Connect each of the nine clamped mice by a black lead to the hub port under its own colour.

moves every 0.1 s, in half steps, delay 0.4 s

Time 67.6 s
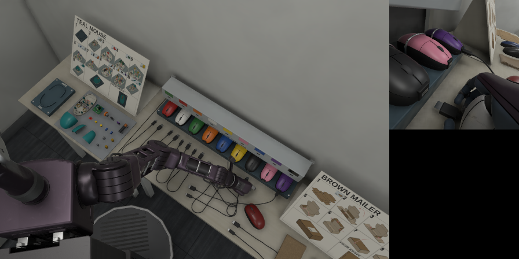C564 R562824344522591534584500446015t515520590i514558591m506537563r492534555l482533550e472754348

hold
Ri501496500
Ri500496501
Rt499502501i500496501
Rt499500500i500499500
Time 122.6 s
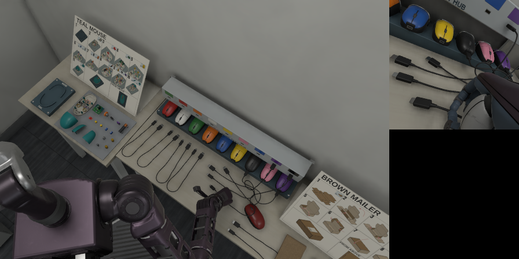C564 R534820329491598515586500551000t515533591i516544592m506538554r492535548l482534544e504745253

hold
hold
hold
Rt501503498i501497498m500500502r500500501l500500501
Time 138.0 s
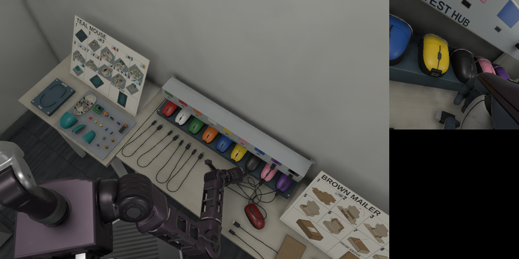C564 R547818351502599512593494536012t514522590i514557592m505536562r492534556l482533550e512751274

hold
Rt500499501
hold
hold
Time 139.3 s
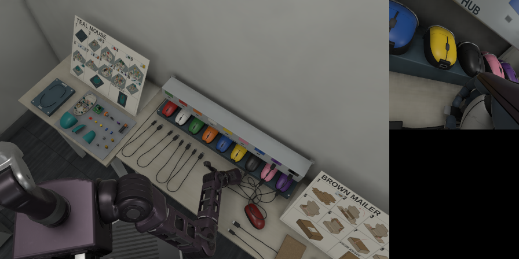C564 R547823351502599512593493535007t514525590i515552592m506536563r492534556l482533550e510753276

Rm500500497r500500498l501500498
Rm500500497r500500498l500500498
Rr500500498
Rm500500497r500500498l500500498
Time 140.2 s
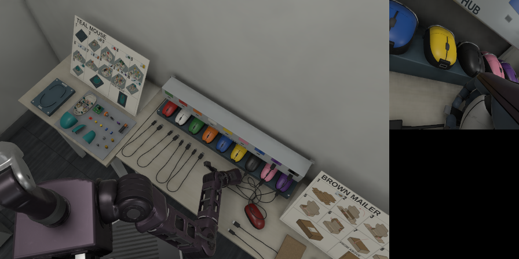C564 R547823351502599512593493535005t515526590i515550592m506537557r492533551l482533546e510753276

R450486473e481498464
R445490464e478496457
R446496453500498500500
R453502451500494500500t504511495i494492495r499501499l500501499
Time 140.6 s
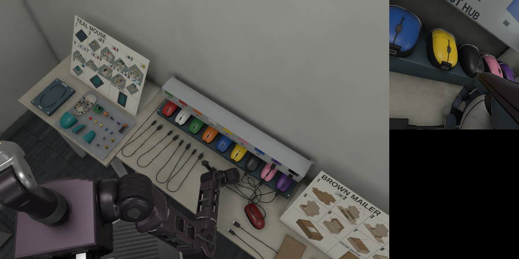C564 R544821350503599512593493535005t515526590i515550592m506537554r492533549l482534544e509754275

R466506457t505507497i493495497
R474512469500496500500t505505497i494496497
R485516482r500501499
R494518494t502506497
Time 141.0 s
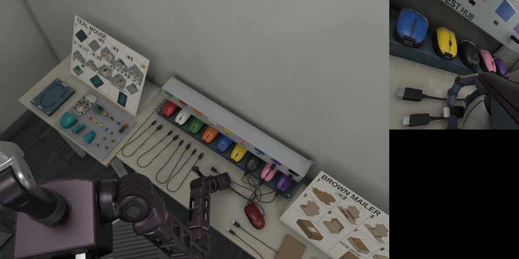C564 R534820343503599512593493536003t512526590i523547591m506538553r492534548l482535543e505753267

R497514499
Rt500507497
Rt500508496i501493497
Rt500509496i501492497
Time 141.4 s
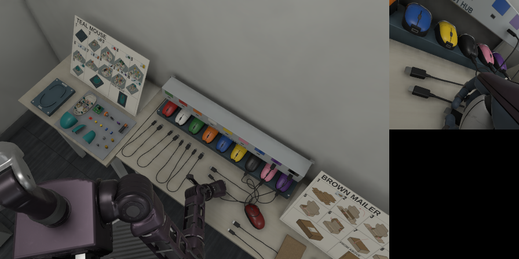C564 R530822338502599513592493538005t516526591i516550592m506538553r491536547l482536542e501752261

Rt500510496i501490496
R498504501t500505498i501495498
R498502501t501500500i501500500
Rt500498500i500502500
Rt500495500i500504500
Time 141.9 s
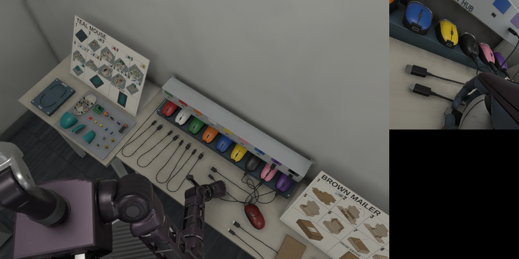C564 R530822338502599513592493538006t516525590i516550591m506538553r491536547l482536542e501753261

Rt499494501i499505500
R499498503t499497500i499505500m500500501r500500501l500500501
R500498500503500501500i499504500m500499505r500499503l500499503
R501498496510504505500t499501500m500498506r500497504l501498505
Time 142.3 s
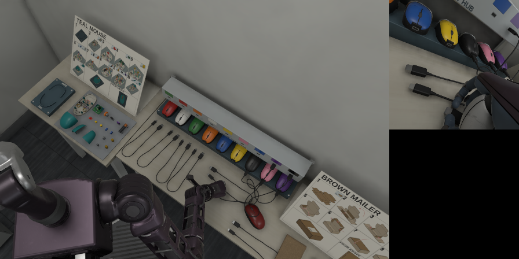C564 R530822337502599513592493538006t516525590i516550591m506538553r491536547l482536542e501753261

R499500492519508510500t499501500m500499506r500499505l500499503
R500500487525510517500m500500505l501499504
R501500485527512518500r500500502l500499503
R501500485529512517500i500501501r500500502
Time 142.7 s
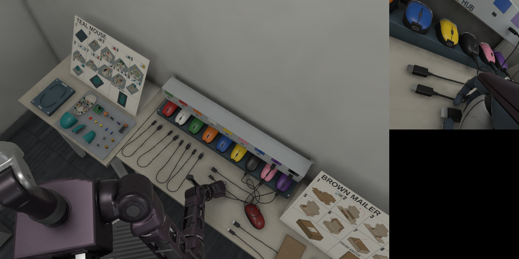C564 R530823338502599513592493538014t515520591i515556591m506537554r492536548l481535543e501753261

R500502487524510513500m500500501
R500500494516506509500r500500502l501500501
R499500498508504506500
Rr500500502
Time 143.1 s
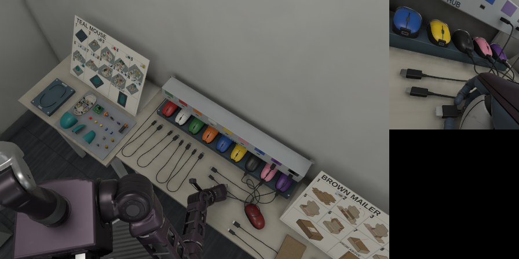C564 R530823336494596527595497532013t515521591i515557591m506536561r492534552l482533548e498751257

Rr500500501
hold
hold
R499500503500492500500
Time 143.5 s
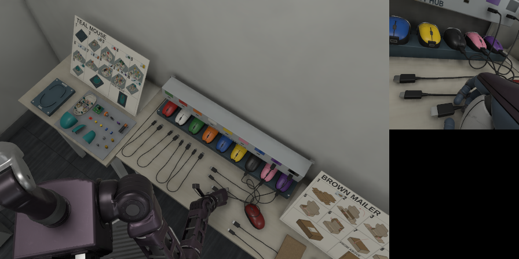C564 R531822334489592539596500527013t515521591i515558592m506536562r492534554l482533550e495751254

R499500504500482500500e534482499
R500500506500470500500
R499500509500464500500
R499500509500462500500
R499500509500464500500
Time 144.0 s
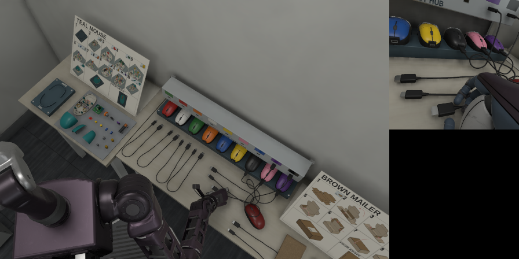C564 R531823335488591539596500529013t515521591i515558592m506536562r492534555l482533550e496751254

R500504506499472498500
R500506506500482500500
R499504504500490500500
R497502503500496500500
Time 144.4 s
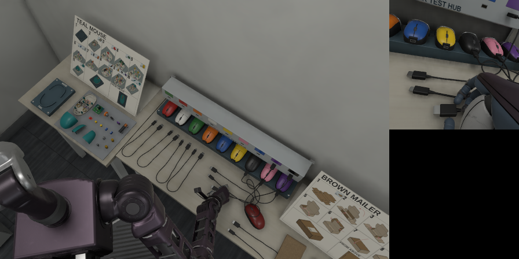C564 R530823336480591535587500550013t514521591i515558592m506536562r492534555l482533550e505745255

Ri499500500
hold
hold
Rt500505500i500495500
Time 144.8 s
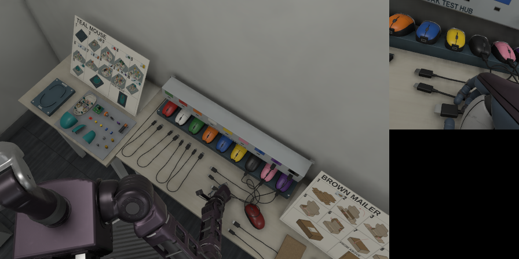C564 R531823336476591533580500559013t515521590i515558592m506536562r492534555l482533550e512742257

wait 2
Ri501495500
Ri501495500
Rt500502499i501496498
Rt501513493i503486492m500500498r500500498l500500498
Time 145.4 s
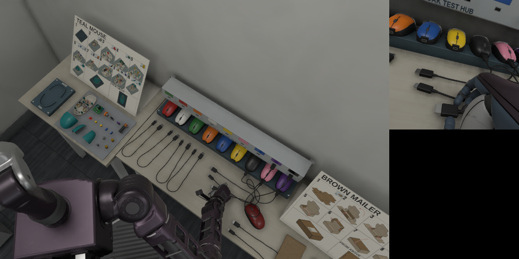C564 R530824337476591533580500559009t515524590i515555591m506536562r492534555l482533550e512742257

Rt503523487i505479485m500500497
R498500501t502520489i504482488r500500497
Rt501515493i503487493m500500497l501500498
Rt501511495i502490496m500500497r500500498
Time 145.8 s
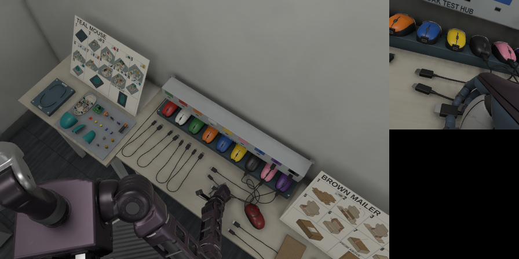C564 R531824337476591533580500559006t515525590i515551592m506536562r492534555l482533550e512742257

Rr500500498l501500498
Rt500512494i502489494m500500497r500500498l500500498
hold
Ri502488494m500500498r500500498l501498501
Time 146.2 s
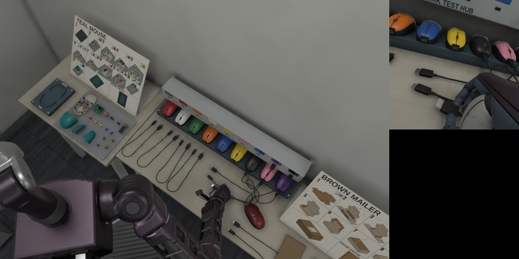C564 R531824336476591533580500559003t515527590i515549590m506536559r492534553l482533548e512742257

Rt501512494l502497503
hold
Rl502498503
hold
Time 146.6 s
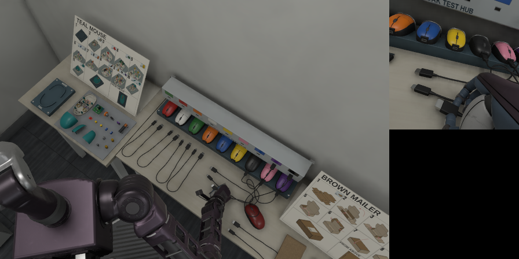C564 R530824336476591533580500559004t515527590i515550591m506536555r492534550l482533546e512742257

Rl501500501
hold
hold
hold
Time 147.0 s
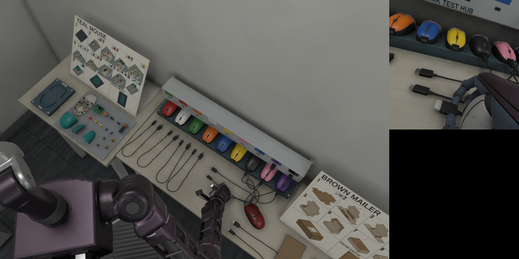C564 R531824336476591533581500559004t515527590i518550592m506536554r492534550l484529549e512742257

hold
R498488501
R499474503
R500458506500506500500
R505450513500516500500e509482490
R511446526500534500500e494502496
R520444540500552500500e478528510
R525442548500566500500e462552526
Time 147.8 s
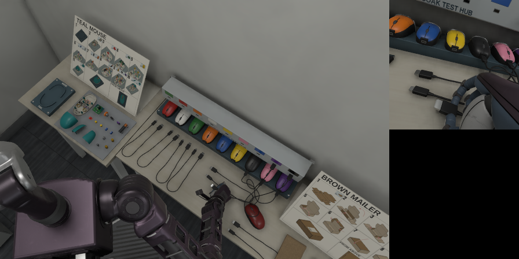C564 R531822336476591533581500559004t515527590i518550592m506536554r492534549l484530549e512741256

R527442552500570500500e460562544
R527442552500572500500e463566564
R527442552499572498500e468566583
R523448547499564498500e475556587
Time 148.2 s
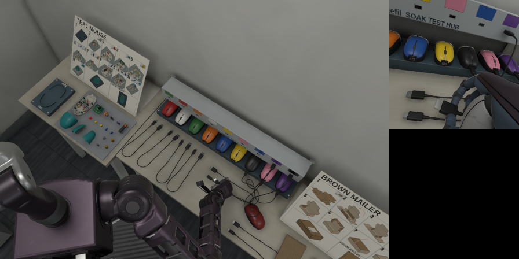C564 R533812340482591537590500543004t515527591i518550592m506536554r492534549l484530549e512741255

R524452545501554497500e435570599
R523454541501548497500e352592641
R522456539500554500500e301584699
R516460541498558501500e320538731
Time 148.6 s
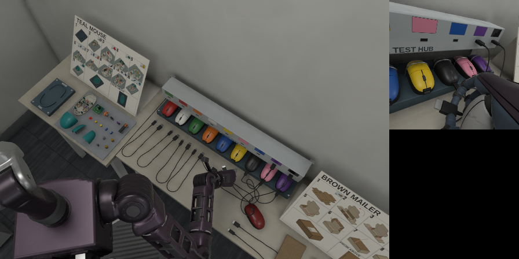C564 R539801350500591541600500499004t515527591i518550592m506536554r492534549l484530549e505752265

R515472543496548501500e394496694
R519484542496532499500e452478635
R522498533497516499500e486478586
R520504527e493480558
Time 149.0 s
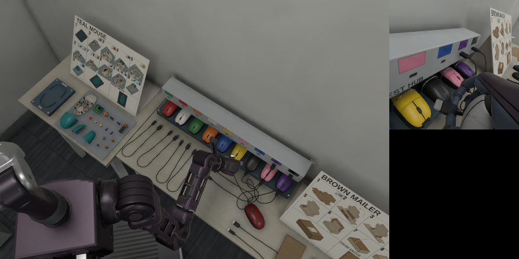C564 R545792357515591540593500464004t515527591i518550592m506536554r492534549l484530549e483767290

R512504517e497488535
R503502509
hold
hold
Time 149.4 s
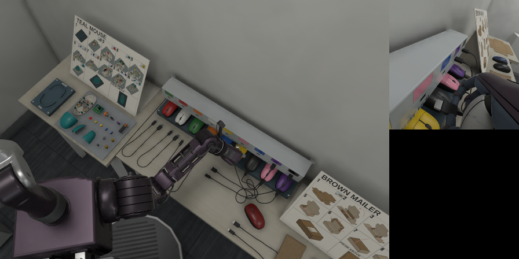C564 R549788365522591534582501443004t515527591i518550592m506536554r492534549l484530549e469765319

hold
hold
hold
hold
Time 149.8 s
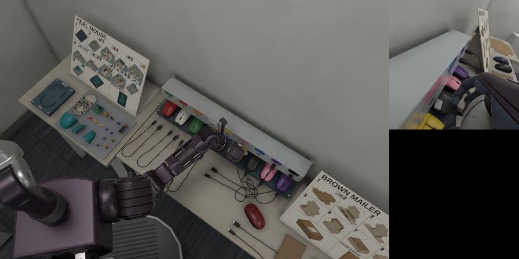C564 R550789367523591534582500443004t515527591i518550592m506536554r492534549l484530549e468764324

hold
R497498499496506506500e497492522
R497498497491510512500e494482544
R496500495487516517500e495470563
R495502493485520522500e500462572
R496502495483522525500e503452582
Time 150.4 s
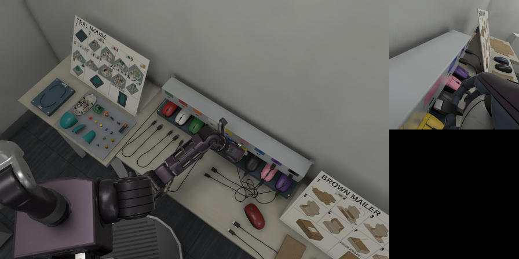C564 R550789367523591534582500443004t515527591i518550592m506536554r492534549l484530549e468764324

R495500498483520525500e505448581
R498500501487514517500e507454563
R501498504493510509500
hold
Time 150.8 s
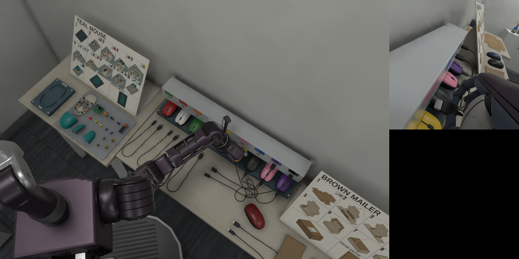C564 R550790366517595525576504436004t515527591i518550592m506536554r492534549l484530549e467759333

R501498502
R498498501500500500500
hold
R497500499
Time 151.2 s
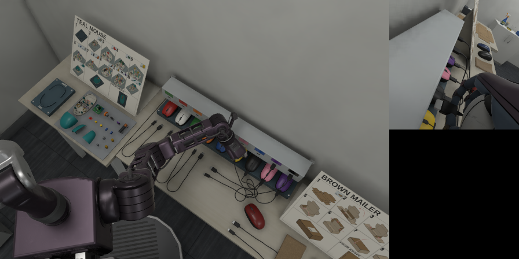C564 R550790366507598516569507428004t515527591i518550592m506536554r492534549l484530549e469751345

hold
hold
R499500496
hold
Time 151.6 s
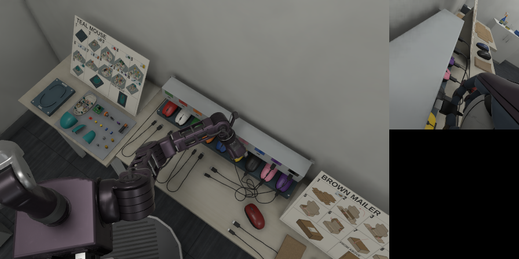C564 R550790367506599516568507427004t515527591i518550592m506536554r492534549l484530549e469751346

hold
hold
hold
hold
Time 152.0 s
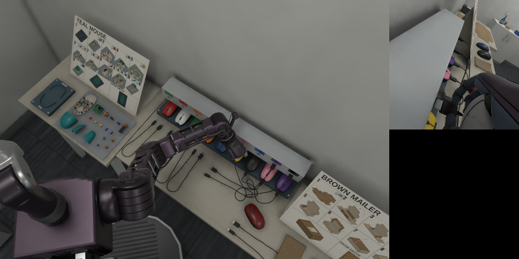C564 R550790366506599516568507427004t515527591i518550592m506536554r492534549l484530549e469751346

R501498504499504503500e506486517
R503496509499506504500e511478526
R504496511499506504500e512476528
R503498509e507482519
R502498506e503484516
R502498506500502500500e503484516
R502498506500506500500e508484516
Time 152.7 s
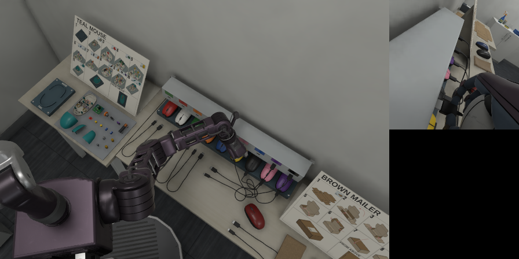C564 R550790367505599515567508426004t515527591i518550592m506536554r492534549l484530549e470749348

R503498509500510500500e510482518
R505498509500510500500e510480518
R505498509500510500500e510480516
hold
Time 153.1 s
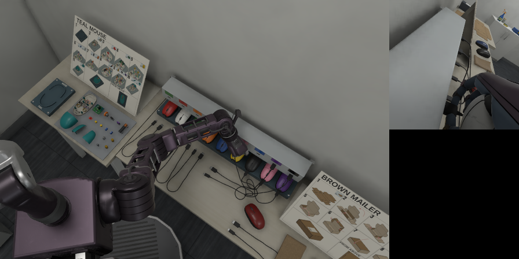C564 R551790369504599515565508425004t515527591i518550592m506536554r492534549l484530549e470746351

hold
R502500506
hold
hold
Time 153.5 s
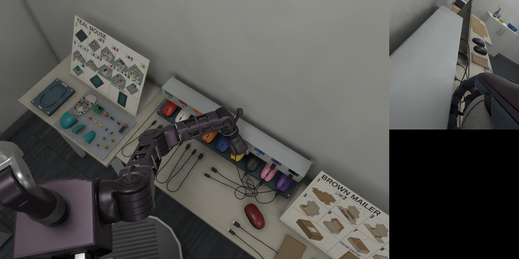C564 R552790370505599515560509421003t513527590i518550592m506536554r492534549l484530549e472742354

hold
R501498504503500497500
R501498504508500493500e487494505
R499500504513500489500e477492508
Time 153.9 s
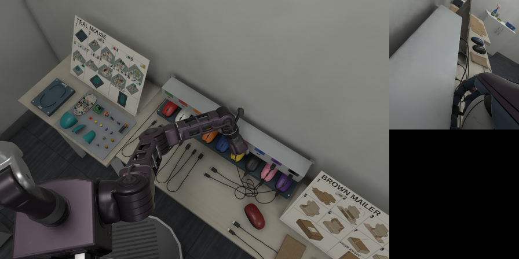C564 R552790370505599514559509420003t513527590i518550592m506536554r492534549l484530549e472742355

R499500504517500488500
R499498504519498487500
R499498504519498487500
R501498502517500488500
R499498503513500489500
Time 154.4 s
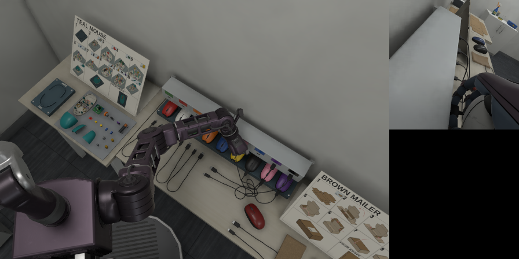C564 R552790370509598519560510420003t512527590i518550592m506536554r492534549l484530549e470741355

R499498504510500492500
hold
hold
hold
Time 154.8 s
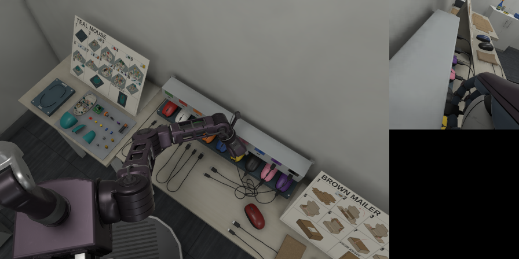C564 R552790370516594530561514422003t512527590i518550592m506536554r492534549l484530549e465743354

R500498500t502506497i500494497l499500500
R499498498500500500500t501500500i500499500l500501500
Rt500498500i500502500l501500500
Rt499496501i500504500l501500500
R497498497497494497500t500494501i500507500m500500502r500500502l500500501
